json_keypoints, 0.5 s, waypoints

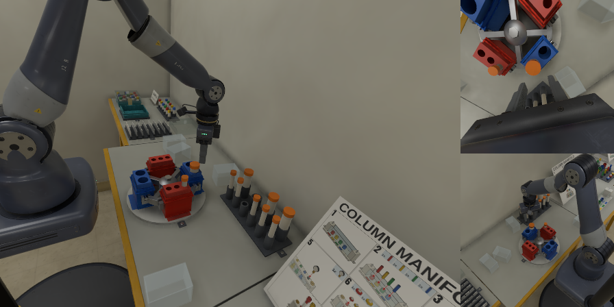R 496 -11 969, 0 -1 -100, 50 86 -1, 45. Base. Camera 195 -583 1363, 50 70 -50, 85 -50 15
{"arm": {"points": [496.3, -10.4, 1089.2, 479.5, -39.6, 969.5, 512.5, 17.0, 968.9]}, "base": [0.0, 0.0, 0.000]}

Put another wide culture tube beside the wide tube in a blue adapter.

{"arm": {"points": [646.3, -85.2, 1062.8, 630.2, -113.7, 942.9, 663.1, -57.2, 942.8]}, "base": [0.0, 0.1, 0.000]}
